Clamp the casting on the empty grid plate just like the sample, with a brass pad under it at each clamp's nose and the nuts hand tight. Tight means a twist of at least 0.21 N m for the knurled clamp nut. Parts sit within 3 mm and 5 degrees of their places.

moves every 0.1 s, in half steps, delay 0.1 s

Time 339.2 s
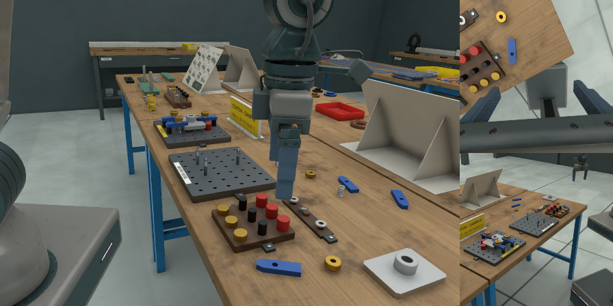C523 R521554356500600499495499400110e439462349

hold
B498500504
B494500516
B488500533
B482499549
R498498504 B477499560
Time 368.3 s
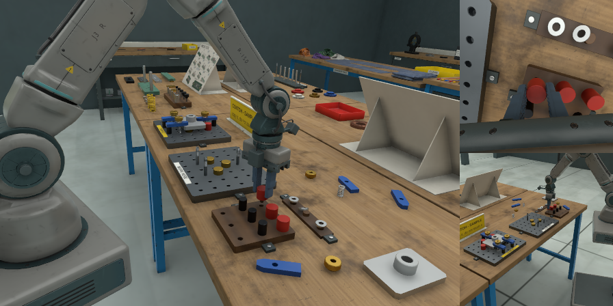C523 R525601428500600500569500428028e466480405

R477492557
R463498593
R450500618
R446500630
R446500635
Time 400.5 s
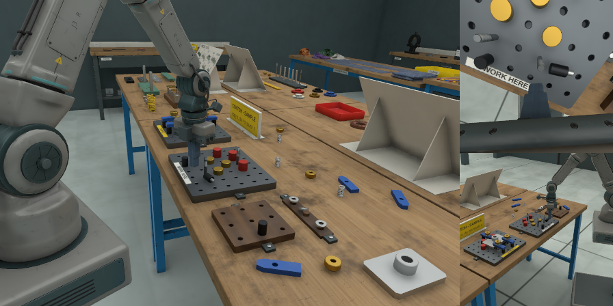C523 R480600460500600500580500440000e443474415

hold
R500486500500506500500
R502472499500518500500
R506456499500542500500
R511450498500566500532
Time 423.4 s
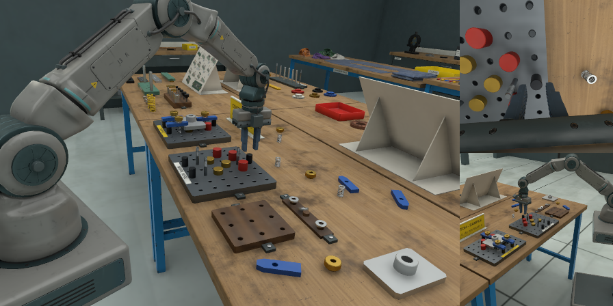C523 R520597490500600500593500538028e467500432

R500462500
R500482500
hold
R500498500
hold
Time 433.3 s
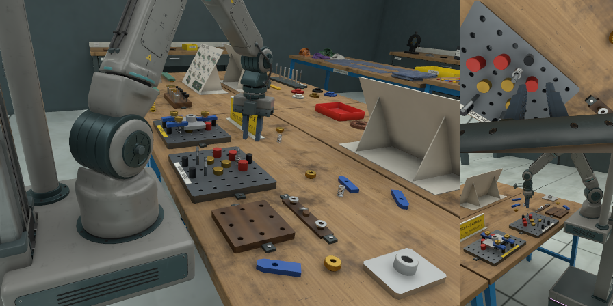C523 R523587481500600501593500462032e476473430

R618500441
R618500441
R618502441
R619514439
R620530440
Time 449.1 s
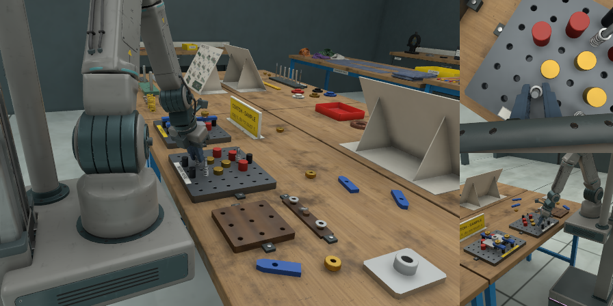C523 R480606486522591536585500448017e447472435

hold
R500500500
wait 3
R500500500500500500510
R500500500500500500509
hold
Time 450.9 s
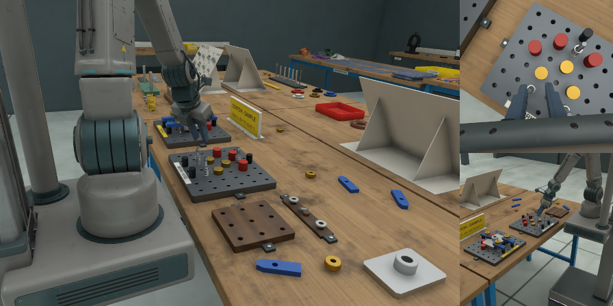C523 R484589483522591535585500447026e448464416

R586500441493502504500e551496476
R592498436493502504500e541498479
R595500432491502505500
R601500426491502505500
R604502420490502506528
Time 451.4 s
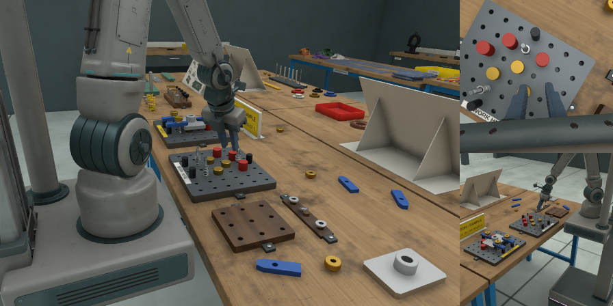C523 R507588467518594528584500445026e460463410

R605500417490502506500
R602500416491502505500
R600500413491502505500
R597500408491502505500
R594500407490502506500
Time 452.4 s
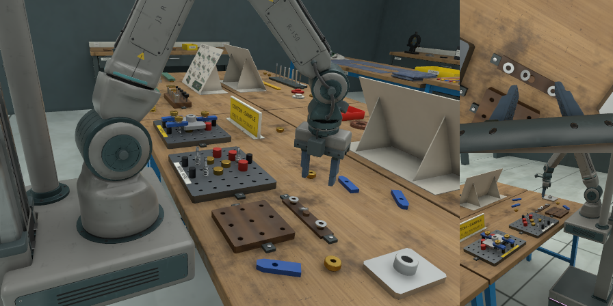C523 R558588418508599512582501443054e487469407

R584500389491504505500
R582504390491502505500
R580508387491502505500
R576520392491502505500
R567540404491502505500
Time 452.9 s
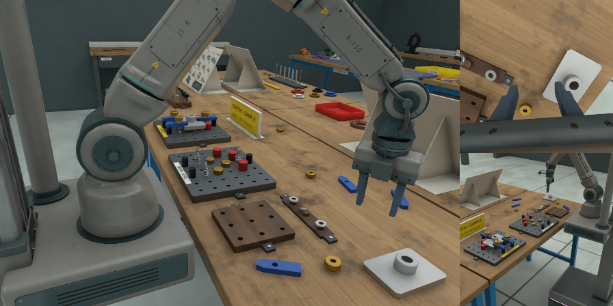C523 R580590389502600504581501441054e506479402

R551550425492502502500
R530542455e542540492
R514524480
hold
R502502499500500500500
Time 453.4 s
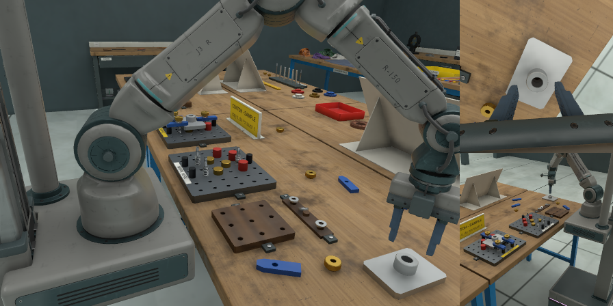C523 R589599375500600500580500440054e519490398

hold
hold
R497520499
R496542498498500501500
R498550497
R499544498
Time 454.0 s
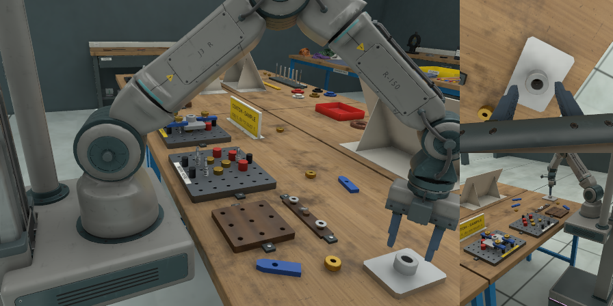C523 R589603375500600500580500440054e521492398

R499532498
R500522500
R500510500
R500502500500500500460
R499498498500500500460
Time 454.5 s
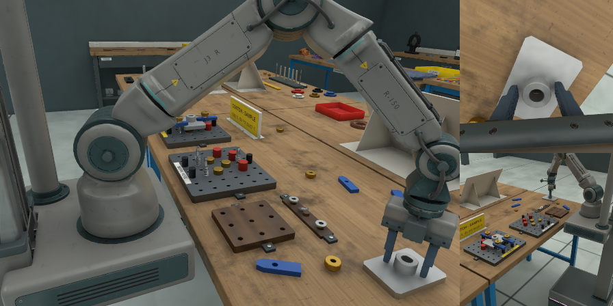C523 R589611375500600500580500440054e524496397

R500500500500500500461
hold
R500498500
R500486500
R498468501
R496436505500496500500
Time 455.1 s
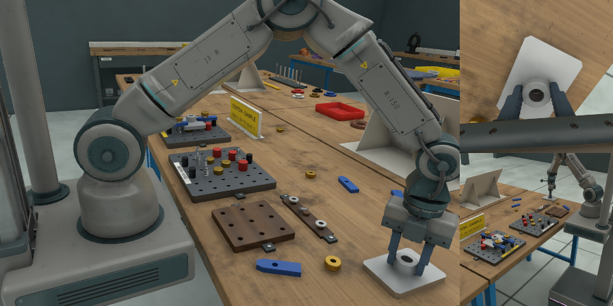C523 R589611374499600500580500440040e524496397

R486408515500492500500
R466396540499484498500
R442404568500474500500
R423434590500462500500e414434531
R412464604500456500500
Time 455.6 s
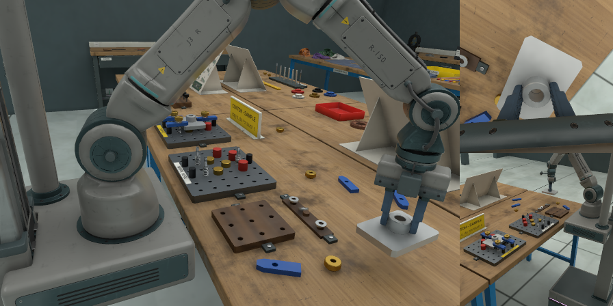C523 R582589382500600499587500450040e510482400

R406486609501454502500
R406494609501454502500
R408498608500456500500
R408498608500456500500
R406496609501454502500
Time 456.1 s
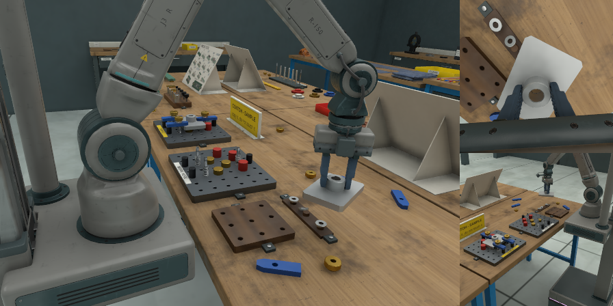C523 R558585410500600500599499488040e490470406

R407496607501454502500
R407498607500454500500
R408498608500456500500
R408496608501456502500
R408496608501454502500
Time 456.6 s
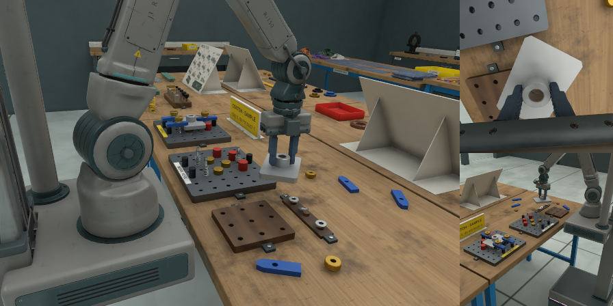C523 R531585442500600500594500534040e475465410

R408498606500454500500
R408498606500456500500e476504535
R409496607501456502500e478506538
R414496603501458502500
R428500583500464500500
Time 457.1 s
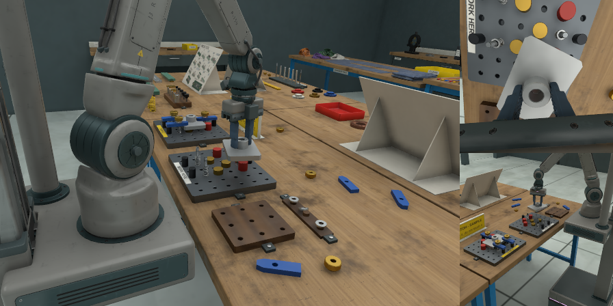C523 R509585467500600499575500566040e470466416

R445502561500474500500
R470510536503486501500
R488514516503494501500
R498510501
hold
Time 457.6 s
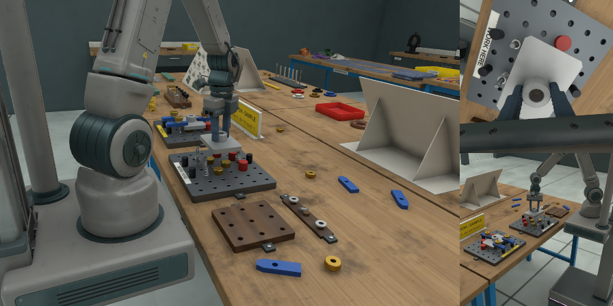C523 R497588482500600500560500580040e469468423

hold
hold
R501500497
R500504496
R501506495
R500504496
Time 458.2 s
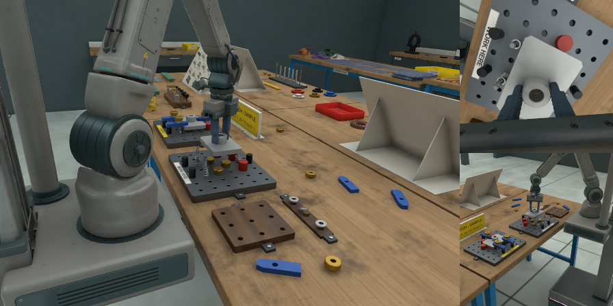C523 R497589481500600500560500580040e470468424

R501502497
R499502498
R500506500
R500514500
R500524500
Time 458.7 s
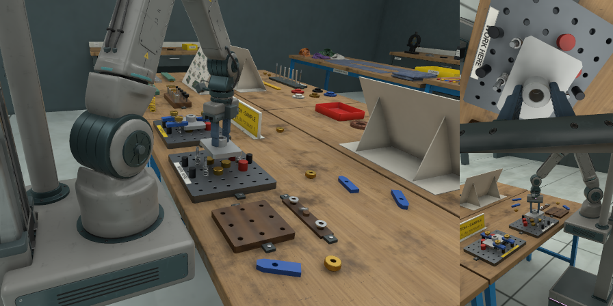C523 R497591481500600500560500580040e470469425

R499534498
R500534500
R500532500
R500522500
R501514497
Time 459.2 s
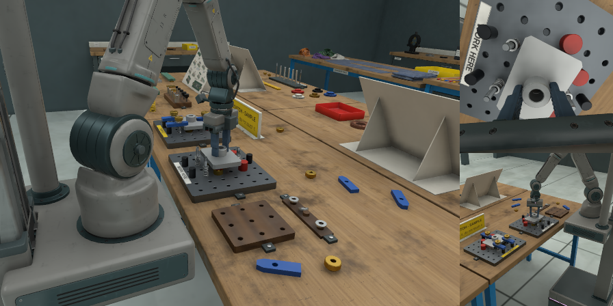C523 R497599481500600500560500580040e473472430

R502504499
R501500502
hold
hold
hold
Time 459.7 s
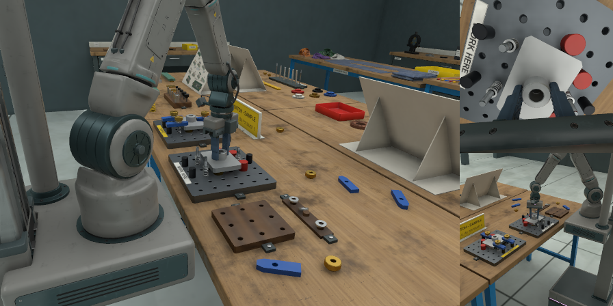C523 R497601481500600500560500580040e474473432

R500496500
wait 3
R500500500500500500510
R500500500500500500508
hold
hold
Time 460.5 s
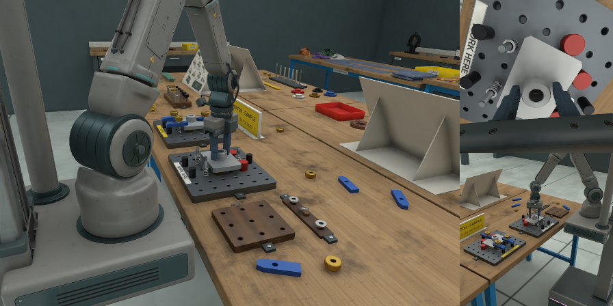C523 R497601481500600500560500580048e474473432

R499496498
R499486498
R500472500
R500454500
R504452500
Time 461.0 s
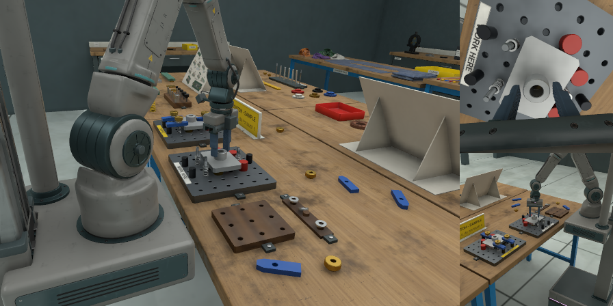C523 R497597481500600500560500580048e473472430

R515468498500504500500
R535490496500508500500
R564498491498514501500
R594500487500522500500
R619500482500526500500
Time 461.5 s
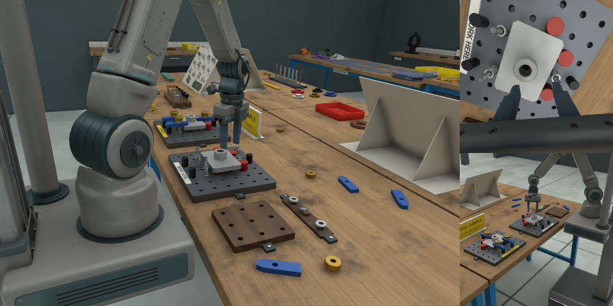C523 R507592480500600500566500575048e474470426

R630500481500528500492
R632500482500530500500
R632500482499530498500
R634500481499530498500e557538516
R634500481500530500500e559542515
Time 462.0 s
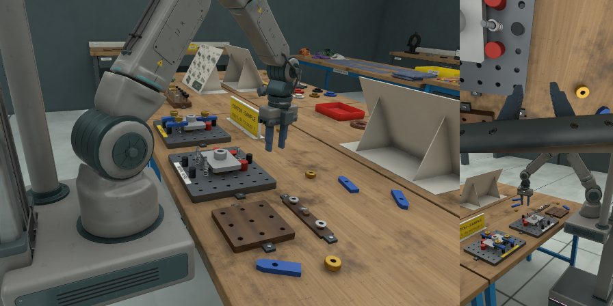C523 R541592475500600499583501555040e489477428

R632500482502530499500
R632502482502530499500
R632510482499530498500
R625524481499530498500
R609542486502526499500
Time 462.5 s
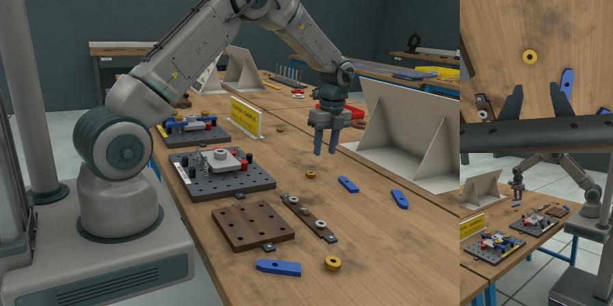C523 R576593470500600499595501530040e506491431

R585550488502518499500
R551540492500512500500
R524524498
R507508500501502497500
hold
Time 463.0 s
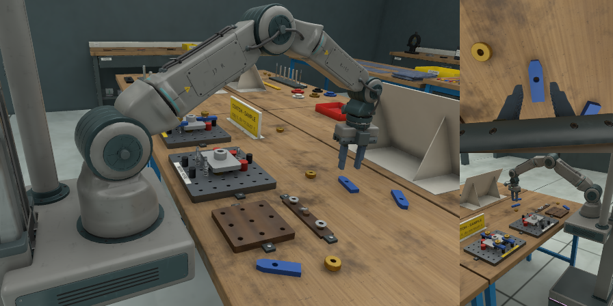C523 R592602468499600499598501518040e520507433

hold
hold
R499522498
R498544497
R498554497
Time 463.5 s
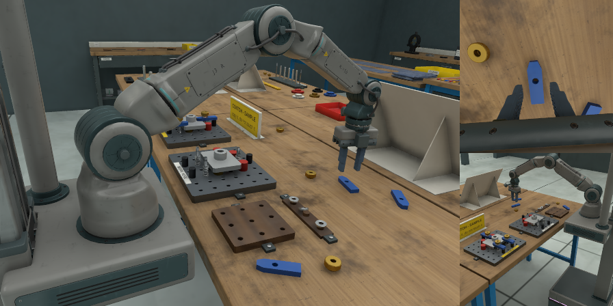C523 R592605468500600500598500518040e520508433

R499546498
R497534499
R497522499
R500510500
R500504500502498499460
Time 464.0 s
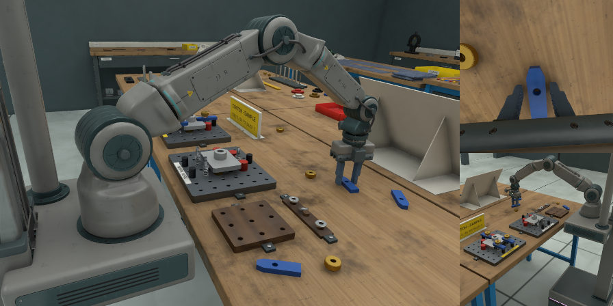C523 R591615467500600500598500518040e522512434

hold
R500498500500500500500
hold
hold
R500488500
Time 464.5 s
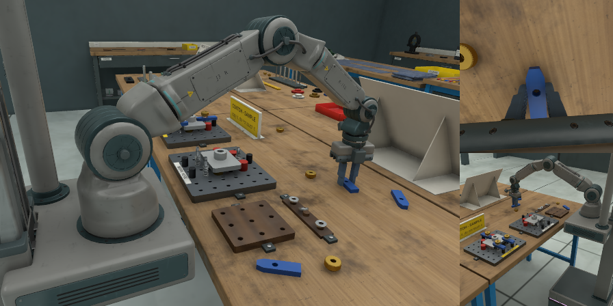C523 R592615467500600500598500518026e522513434

R500474500
R495444499500502500500
R486420499500506500500
R458406499500514500500e451430498
R430412499500524500500
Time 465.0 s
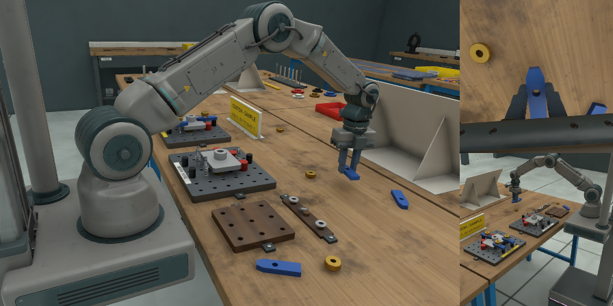C523 R590603467500600500599499515026e519506432

R399434500498536501500
R379460498499546503500
R369484497499550503500
R366494496498550501500
R365500497498550501500
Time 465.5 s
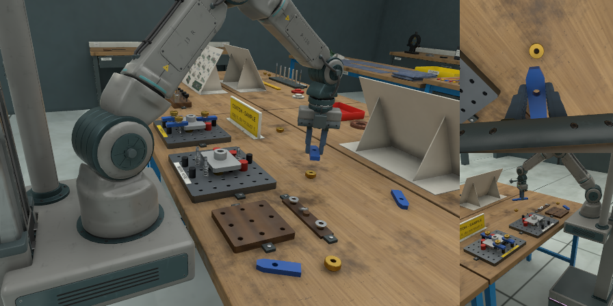C523 R561590467500600500598500478026e498485431

R366500499501550502500
R366500499501550502500
R367498498498550501500e415462489
R366500499498548501500e419468487
R366500499499548503500e425470478
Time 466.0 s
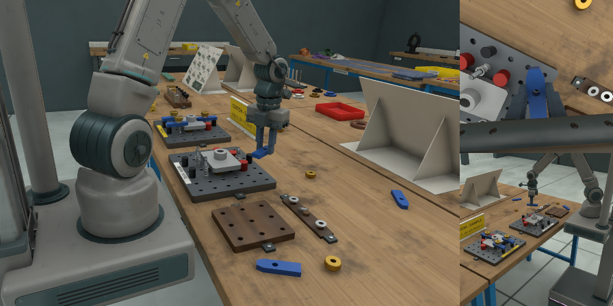C523 R526590467501600500578499437026e475472428

R369500497499550503500
R372498497498548501500
R385498497500542500500
R407498498501536502500
R442498499501524502500
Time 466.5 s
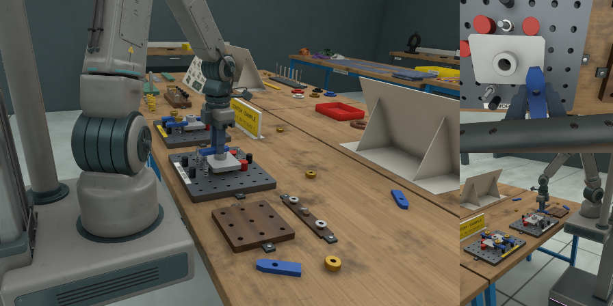C523 R493590466501600500546500411026e458465421

R470500501498512501500
R488500500
R497498499501502502500
R500498500
R500498500500500500500
